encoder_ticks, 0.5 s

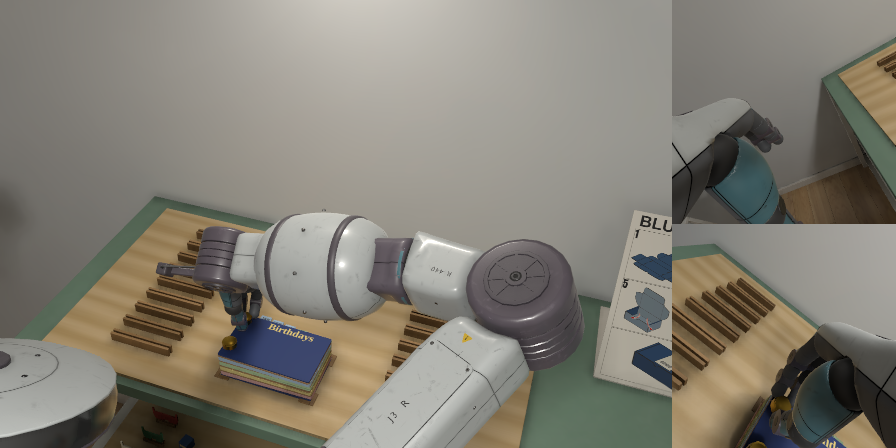R joints 159 40 -116 126 70 -69 90, 674 -65 87, -1 1 -100, 100 0 -1, 14, tips 21 40 153, 34 75 154, 9 74 154. L joints 86 73 -9 113 76 -101 25, 632 492 243, 0 0 -100, -100 0 0, 119, tips 21 13 152, 30 -130 154, 6 -130 154. Torso joints 280. Base. Camera -190 -407 985, 78 16 -61, 21 -98 1
3857,2505,731,3478,2850,1264,3069,14,21,40,153,34,75,154,9,74,154,3028,2879,1947,3336,2917,904,2334,119,21,13,152,30,-130,154,6,-130,154,280,0,0,2048

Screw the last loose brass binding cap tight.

3788,2347,801,3352,3031,869,3654,0,24,64,145,32,65,150,9,63,149,3027,2879,1947,3336,2917,904,2334,119,21,13,152,30,-130,154,6,-130,154,280,0,0,2048
